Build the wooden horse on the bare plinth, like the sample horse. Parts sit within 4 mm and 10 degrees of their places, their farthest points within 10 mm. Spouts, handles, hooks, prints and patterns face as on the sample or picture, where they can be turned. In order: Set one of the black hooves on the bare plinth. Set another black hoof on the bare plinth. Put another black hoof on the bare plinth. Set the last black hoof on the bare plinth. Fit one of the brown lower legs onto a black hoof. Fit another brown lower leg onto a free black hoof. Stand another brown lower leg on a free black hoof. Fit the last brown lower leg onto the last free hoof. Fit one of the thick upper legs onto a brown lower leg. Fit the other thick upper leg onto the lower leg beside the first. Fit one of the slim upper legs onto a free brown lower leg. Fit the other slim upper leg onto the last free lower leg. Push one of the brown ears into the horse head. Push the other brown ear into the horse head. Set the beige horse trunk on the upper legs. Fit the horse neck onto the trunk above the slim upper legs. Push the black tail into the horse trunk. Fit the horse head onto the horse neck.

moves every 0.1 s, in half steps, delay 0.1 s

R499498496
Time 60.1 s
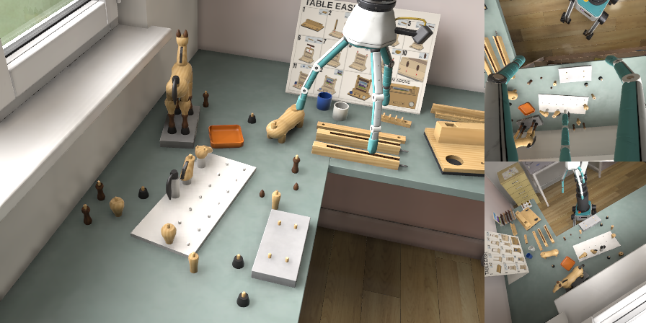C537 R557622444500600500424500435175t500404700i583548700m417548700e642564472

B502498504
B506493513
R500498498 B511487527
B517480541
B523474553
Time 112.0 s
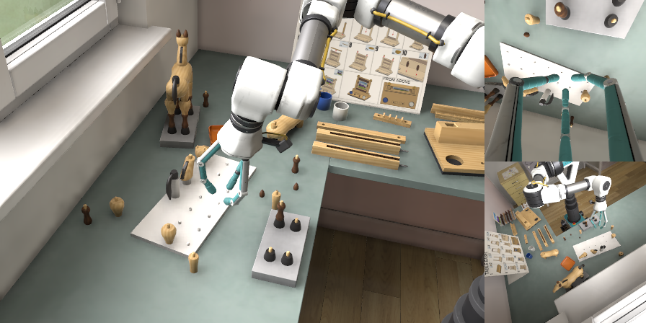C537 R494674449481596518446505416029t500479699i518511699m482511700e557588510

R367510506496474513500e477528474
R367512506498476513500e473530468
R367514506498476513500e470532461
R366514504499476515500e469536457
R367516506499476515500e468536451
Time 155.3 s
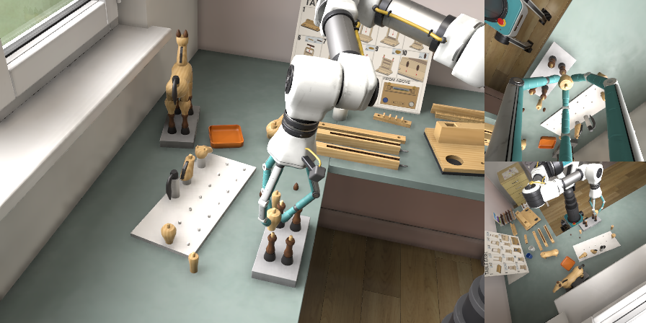C537 R525670426488599501401488510025t500482698i517510698m485510698e559588513

R502498498500500498500t500519494i471485488
hold
hold
hold
hold
R499498496
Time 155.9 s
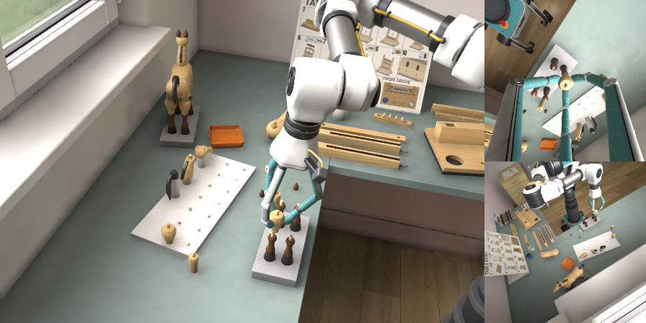C537 R525670426489599501401489510025t500482698i517510698m485510698e559588513

R499500496
hold
R500500498
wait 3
R500500498
R500502498
R500506498
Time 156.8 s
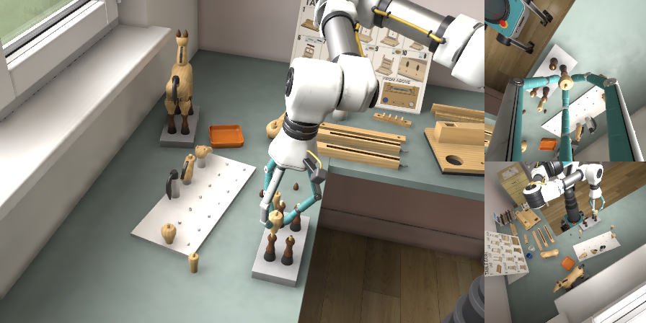C537 R525670426489599501401489510025t500482698i517510698m485510698e558588513

R500510498
R500514498
R500518498
R500518498
R502520498502500498500
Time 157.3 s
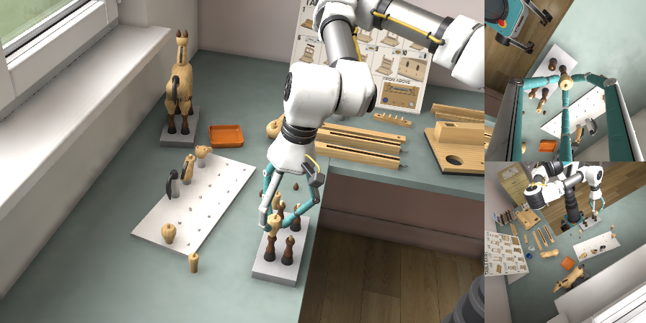C537 R525673426489599501401489510025t500482698i516510698m485510698e558590513

R500520498
R500518498
R502514500m529484487
R502512500500500500500
hold
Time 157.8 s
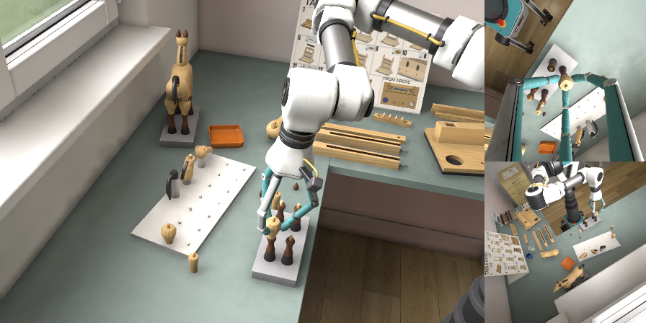C537 R524674426490599501401490510024t500482698i516510698m485510698e557591512

hold
hold
R504504499
R504498499
R504496499
hold
